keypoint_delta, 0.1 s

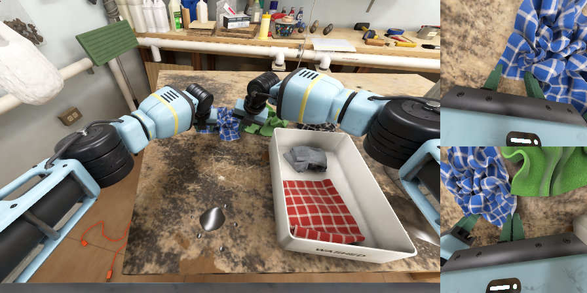R 84 426 497, -19 95 26, 95 24 -19, 2. L -67 467 539, 0 93 37, 100 0 0, 47. Base. Head 0 47. Camera 483, 0 73 68, 100 0 0

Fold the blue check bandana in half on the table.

R500500500504501499496499501 L500500500492500500508500500 E500501
